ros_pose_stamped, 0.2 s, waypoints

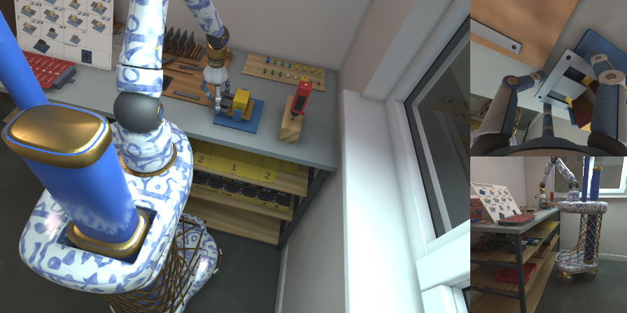R 445 -91 907, -1 0 -100, -6 -100 0, 87, tips 0 -14 147, 63 33 149, -62 33 148. Base. Camera -395 -291 1628, 62 6 -78, 22 -97 10
pose: {position: {x: 0.4451, y: -0.0906, z: 0.9069}, orientation: {x: 1.000, y: -0.028, z: -0.004, w: 0.001}}
gripper: {position: 0.0873}
thumb: {thumb_x: 0.0000, thumb_y: -0.0139, thumb_z: 0.1466}
index: {index_x: 0.0628, index_y: 0.0327, index_z: 0.1487}
middle: {middle_x: -0.0621, middle_y: 0.0328, middle_z: 0.1483}
base: {forward: 0.0000, left: 0.0000, turn_left: 0.000}

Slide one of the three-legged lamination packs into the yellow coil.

pose: {position: {x: 0.4448, y: -0.0945, z: 0.9077}, orientation: {x: 1.000, y: -0.028, z: 0.002, w: -0.001}}
gripper: {position: 0.0727}
thumb: {thumb_x: 0.0000, thumb_y: -0.0137, thumb_z: 0.1466}
index: {index_x: 0.0500, index_y: 0.0305, index_z: 0.1506}
middle: {middle_x: -0.0492, middle_y: 0.0313, middle_z: 0.1503}
base: {forward: -0.0001, left: 0.0000, turn_left: 0.000}
